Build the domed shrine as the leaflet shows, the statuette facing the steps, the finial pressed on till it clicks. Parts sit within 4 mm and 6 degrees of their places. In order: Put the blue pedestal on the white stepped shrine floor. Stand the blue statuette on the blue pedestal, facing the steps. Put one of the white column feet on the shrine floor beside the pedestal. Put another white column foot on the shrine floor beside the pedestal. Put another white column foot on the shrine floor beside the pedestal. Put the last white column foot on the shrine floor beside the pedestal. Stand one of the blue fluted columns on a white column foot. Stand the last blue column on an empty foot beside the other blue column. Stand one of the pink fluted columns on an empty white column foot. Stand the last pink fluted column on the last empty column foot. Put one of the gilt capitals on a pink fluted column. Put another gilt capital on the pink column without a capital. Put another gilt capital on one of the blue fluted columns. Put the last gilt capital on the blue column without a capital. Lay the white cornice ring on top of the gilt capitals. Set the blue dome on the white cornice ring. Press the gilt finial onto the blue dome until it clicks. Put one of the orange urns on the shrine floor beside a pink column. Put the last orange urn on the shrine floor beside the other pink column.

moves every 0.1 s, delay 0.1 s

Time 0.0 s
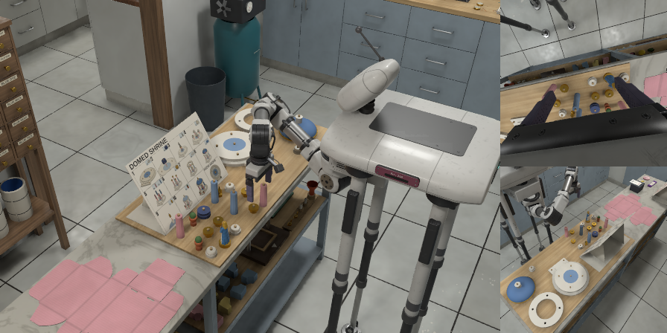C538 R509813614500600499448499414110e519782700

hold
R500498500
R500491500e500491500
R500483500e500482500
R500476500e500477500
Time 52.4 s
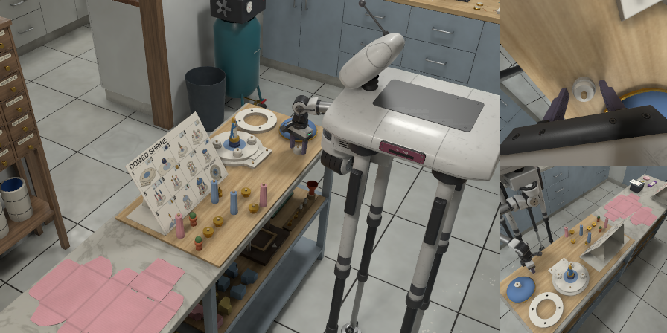C538 R553867749500600500431500572057e637801714

R500500500500500500460
R500500500500500500490
R500500500500500500490
R500500500500500500490
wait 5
R498487501500498500500
R492474503500496500500
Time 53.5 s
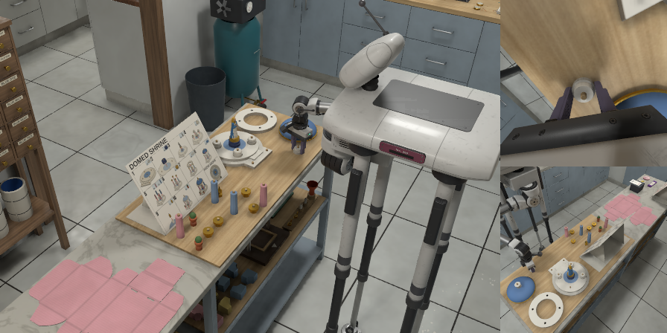C538 R553868749500600500430500572041e637801714

R475469508500493499500
R457474512500491499500
R445480516500489500500e450495531
R441486518500489501500
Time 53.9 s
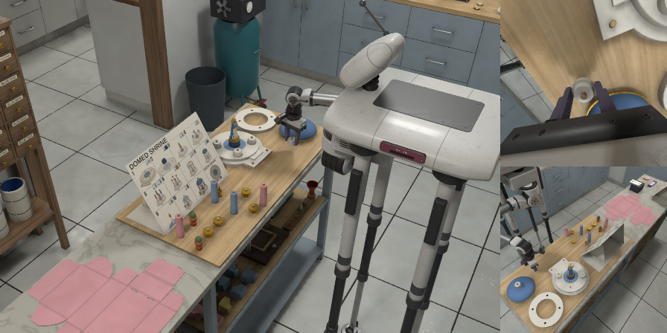C538 R543857752501600500424501565041e628795721

R440489518500488501500
R439490518501488500500
R438490518501488500500
R439490519501489501500
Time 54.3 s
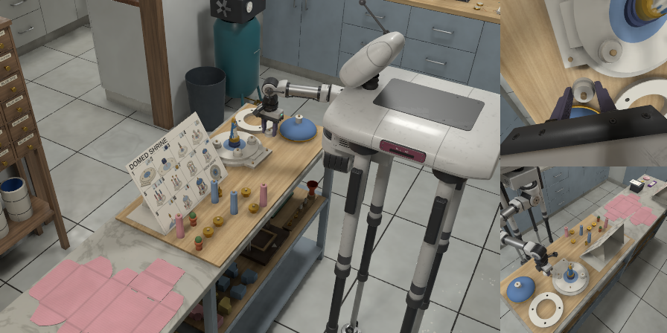C538 R518851759501600499414501551041e604793732

R440490519501489501500
R441491519501489501500
R445494517501489500500
R454499514501491500500
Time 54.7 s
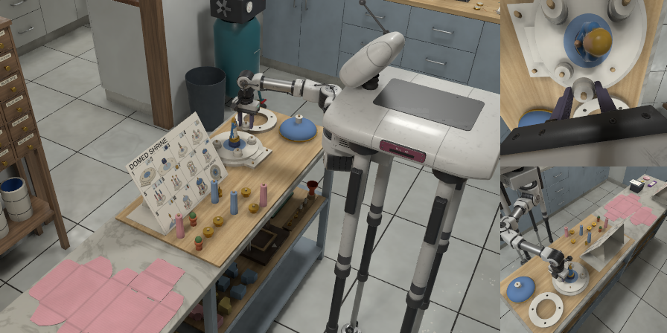C538 R492847766500600499407501536041e577791735

R471507509501494501500
R488513505
R498510503
hold
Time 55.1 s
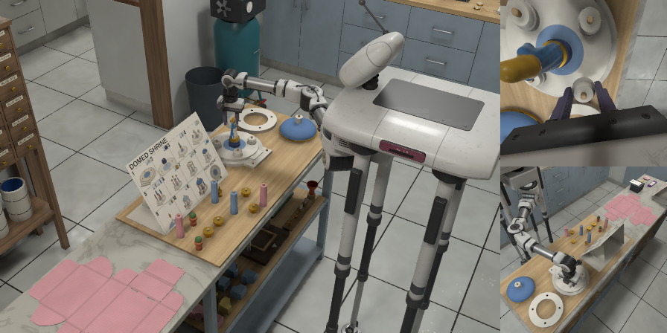C538 R479849770500600500404500527041e562793733

hold
hold
R500500500
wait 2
R501511500
R502521501
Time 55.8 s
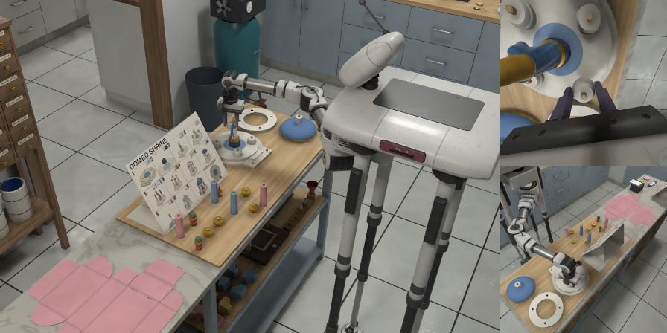C538 R479850770500600500404500527041e562793733

R501522501
R500516500
R500512500
R500511500
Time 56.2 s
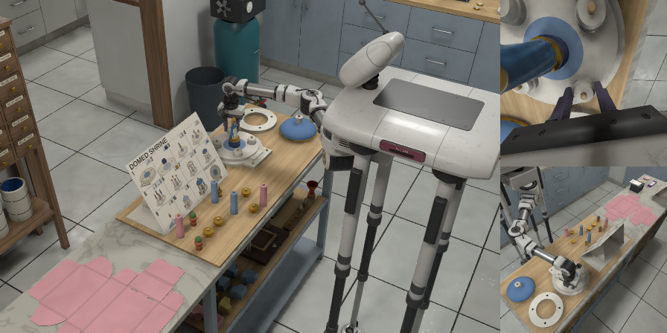C538 R479858770500600500404500527041e562797733

hold
R501503500
hold
hold
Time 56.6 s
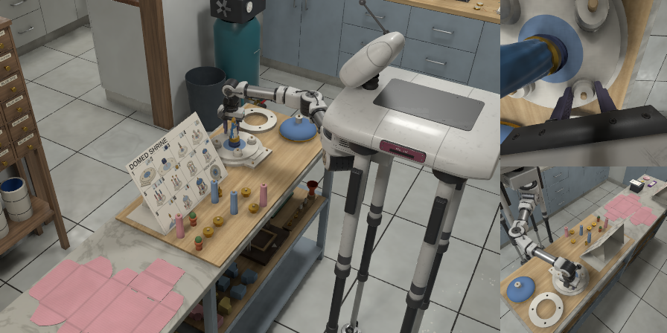C538 R479860770500600500404500527041e562798733

R501502500500500499517
hold
hold
R500502500
hold
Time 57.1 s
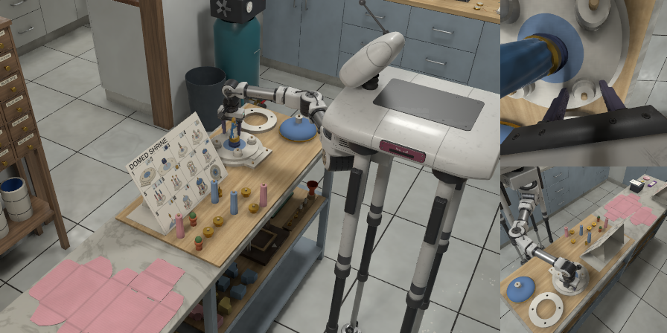C538 R479861770500600500404500527058e562798733

hold
hold
hold
R501482500
R501464499500500500486
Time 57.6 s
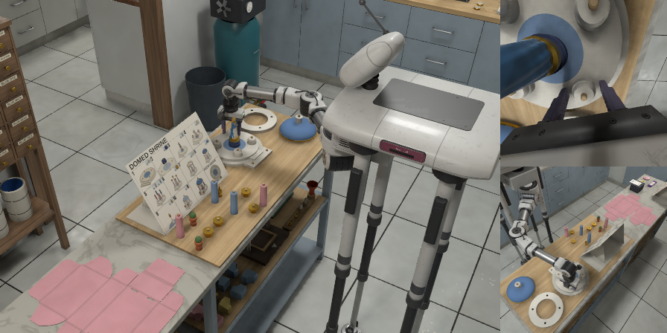C538 R479861770501600500404501527058e562798733

R502449495
R503443489
R506442481
R509446473
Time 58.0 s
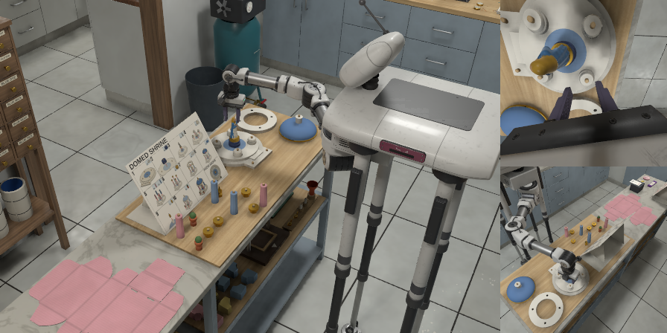C538 R480839767500600500404500527044e564788733

R513457461e523481499
R516469451
R519484444
R520496440
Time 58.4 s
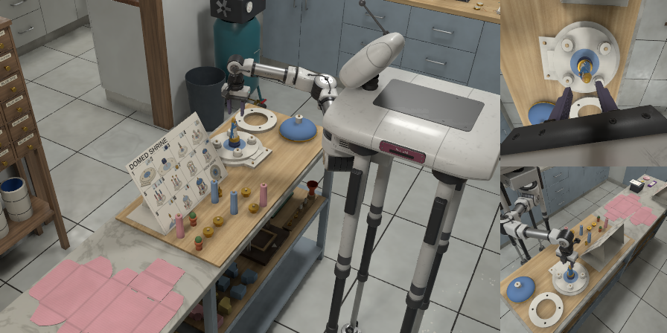C538 R486822750500600501404500527044e573779733

R519504438
R516507438
R512508437
R508508437
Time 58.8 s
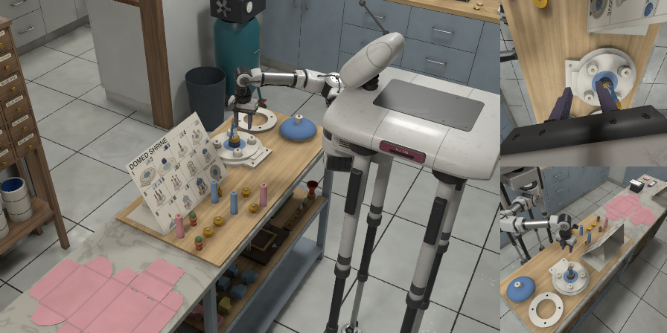C538 R493823724500600501404499527044e582778733

R504508436
R501509436
R497509436
R493508436
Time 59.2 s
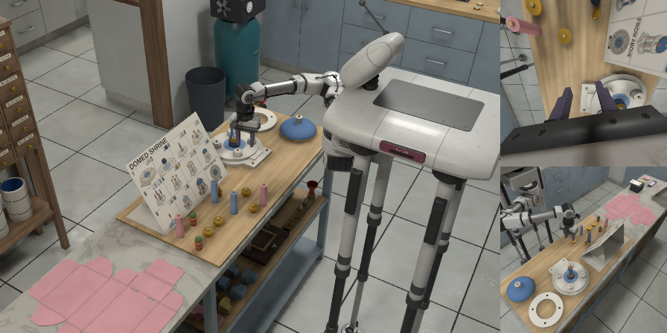C538 R495826698500600501404500527044e580776732

R489508437
R487508438
R486508439
R485509440
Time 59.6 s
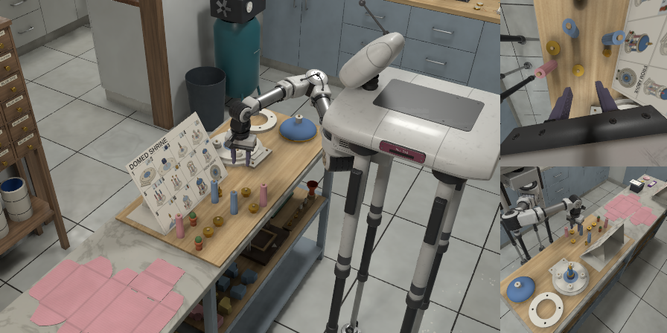C538 R490830671500600501404500527044e563773730

R486510446
R489512455
R493514471
R497515486
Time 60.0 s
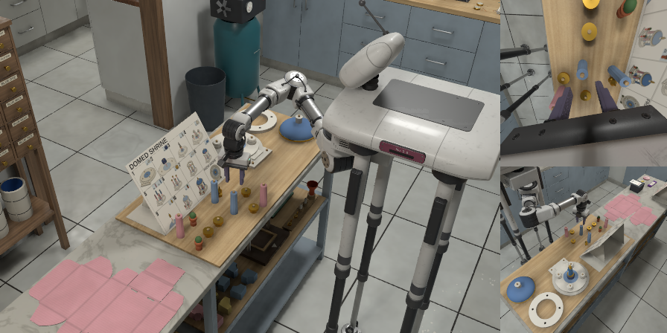C538 R485834650500600500404500527044e542771722

R499510496
hold
hold
hold
hold
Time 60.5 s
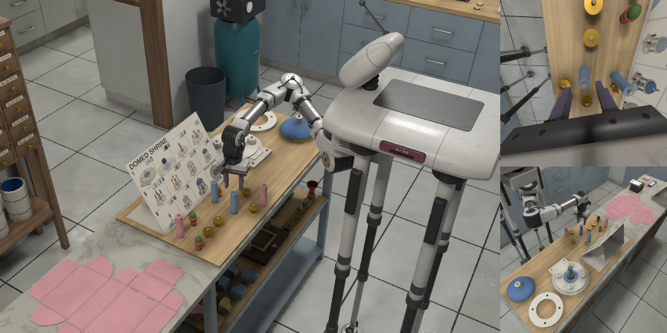C538 R485838648500600500404500527044e538772721

R500513501
R500526501
R500532500
R500529500500499500460
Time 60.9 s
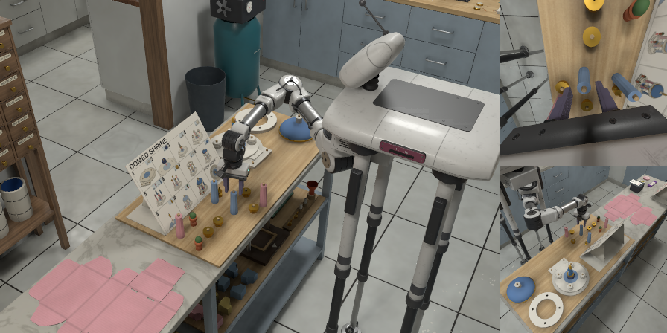C538 R485845648500600500404500527044e538775721

R500520499500499500460
R500509500500500500460
R500503500
hold
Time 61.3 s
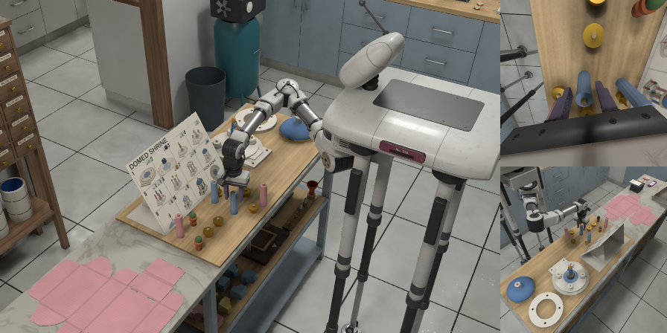C538 R485852648500600500404500527041e536779722

R500500500500500500466
hold
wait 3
R500486503
R499472509
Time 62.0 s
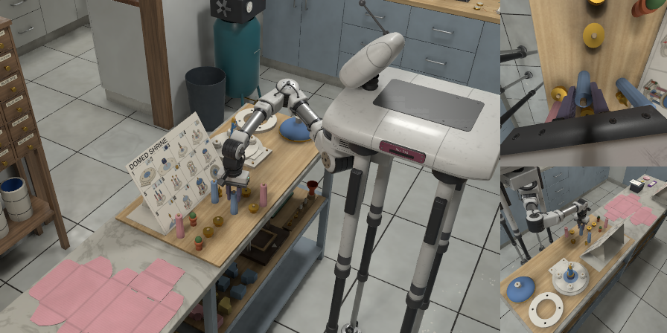C538 R485852648500600500404500527026e536779722

R499464524e522490508
R499462539e533490512
R498464548
R498466551
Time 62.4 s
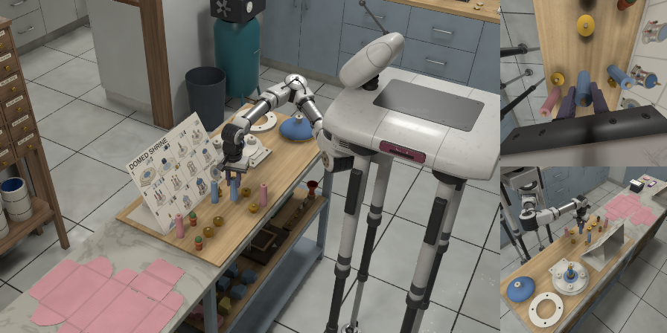C538 R484838657500600500404500527026e545774725

R498469553
R497470554
R497472555
R498474556
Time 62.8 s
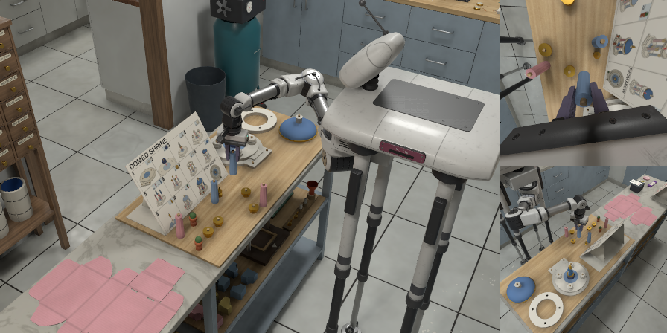C538 R483825680500600499404500527026e560771729

R498476557
R497477557
R497479558
R497482559
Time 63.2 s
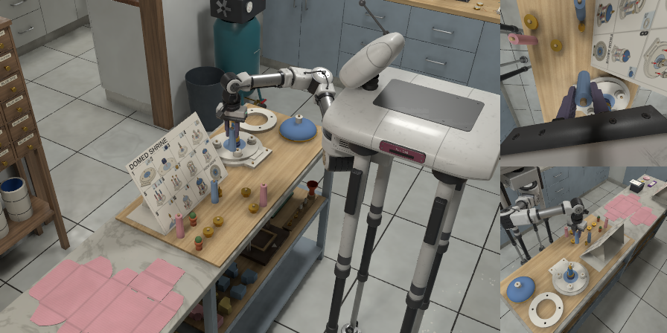C538 R482814704500600499404500527026e568770730

R497484559
R497486560
R496489561
R496493561
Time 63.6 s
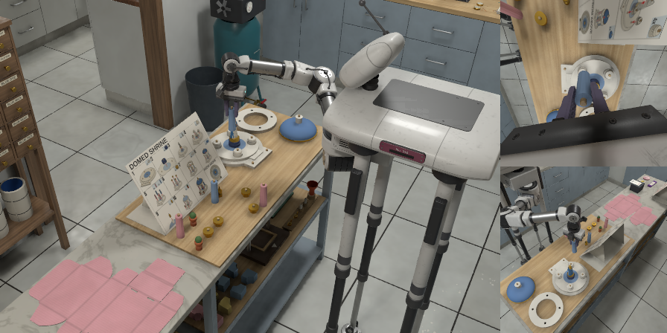C538 R481807729500600499404501527026e569770730

R496499562
R497507561
R496521555
R496533547
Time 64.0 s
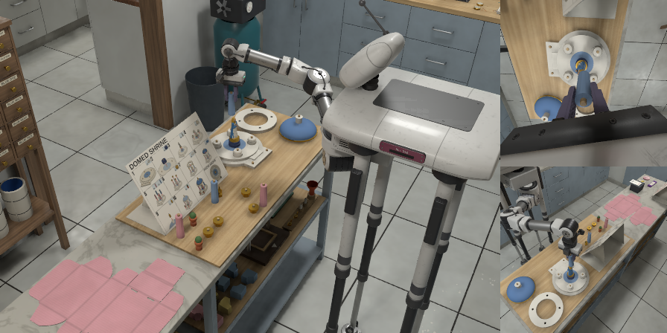C538 R480806755501600499404501527026e564771730

R497541532
R498543518
R499537507501500501500
R499527503
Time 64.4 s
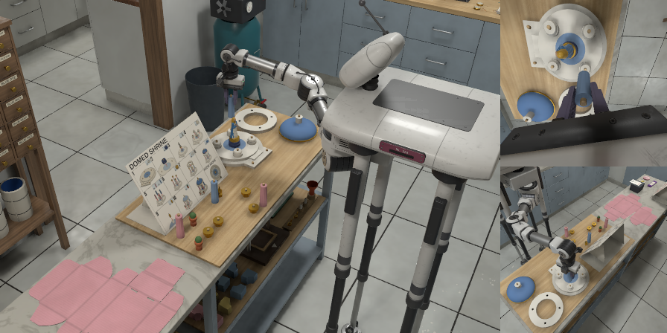C538 R479822769501600500404501527026e559779731

R499514500
R499505499
hold
R500500500
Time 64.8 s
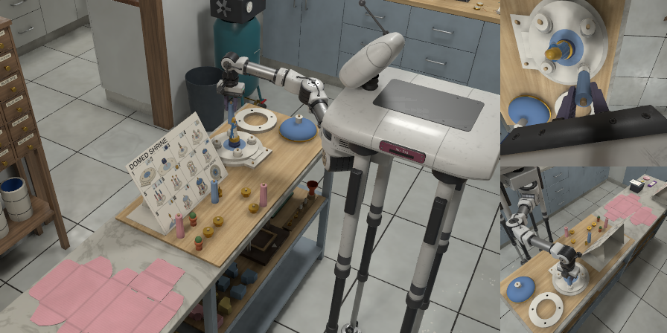C538 R479829770500600500404500527026e561783732

hold
hold
hold
R500510500
R500519500
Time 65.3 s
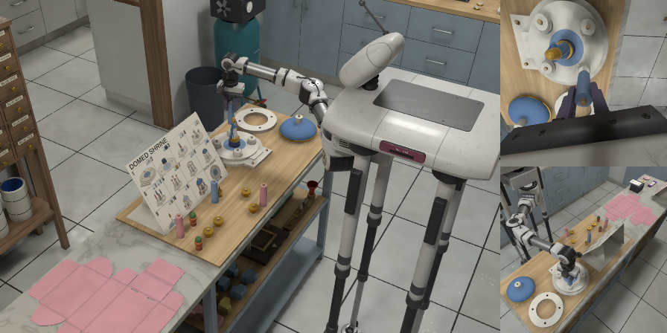C538 R479830770500600500404500527026e561783732

R501521500
R501516500
R500512500
R500510500
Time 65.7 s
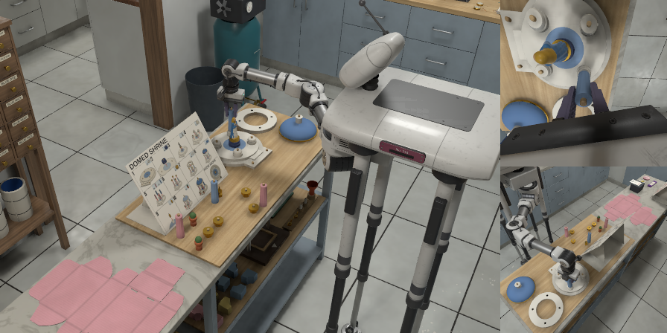C538 R479838770500600500404500527026e562787733

R500506500
hold
hold
R500503501500500500518
hold
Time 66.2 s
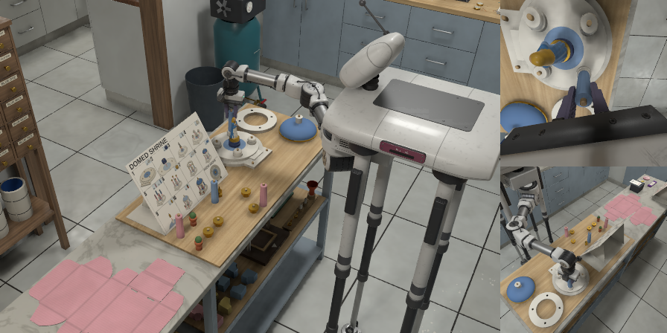C538 R479839770500600500404500527026e562788733

hold
hold
hold
hold
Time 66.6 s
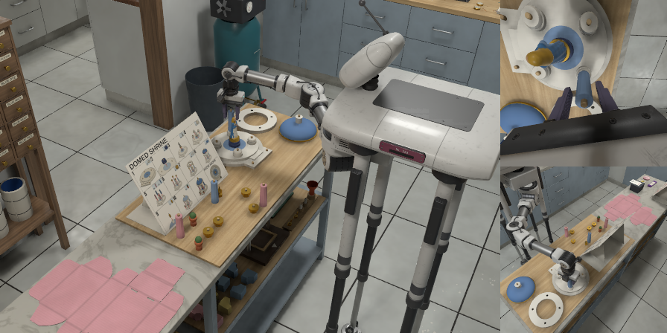C538 R479840770500600500404500527044e562788733

R500500500
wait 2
R500485498
R499470494
R498460481
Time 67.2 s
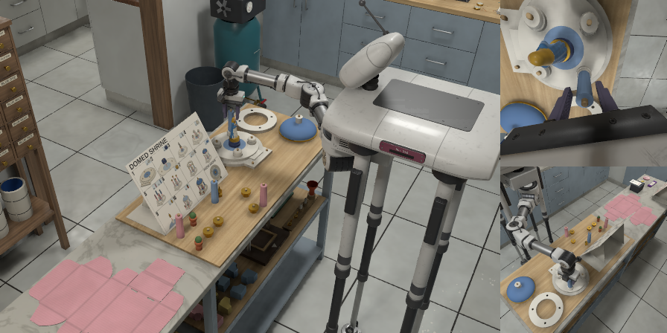C538 R479838770500600500404500527044e562787733

R496461467
R494467454
R493477446
R493485441499500499500
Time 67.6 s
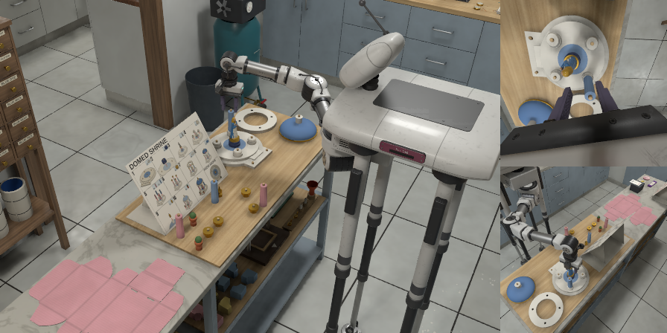C538 R478822757500600501404499527044e564779732

R492491440
R491496439
R492499439
R492502439
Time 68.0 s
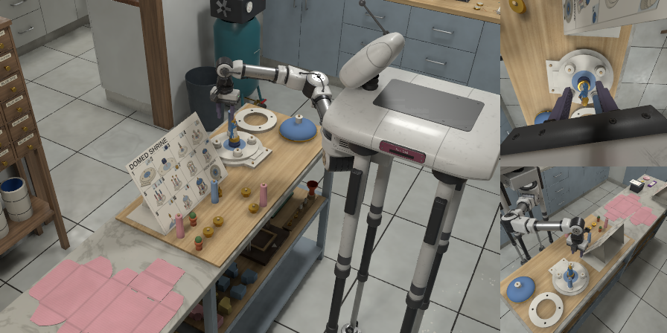C538 R474817733500600501404500527044e564775731

R492505439
R492509440
R492512441
R492516442
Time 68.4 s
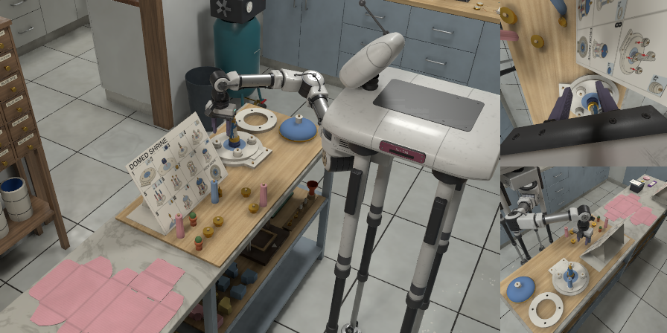C538 R471819707500600500404500527044e558774729

R492518442
R492519443
R493520445
R494521451
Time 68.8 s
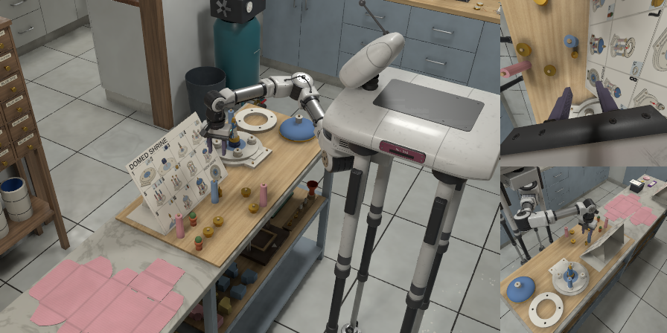C538 R468826682500600500404500527044e547774726

R495521459
R496519474
R498517488
R499510497
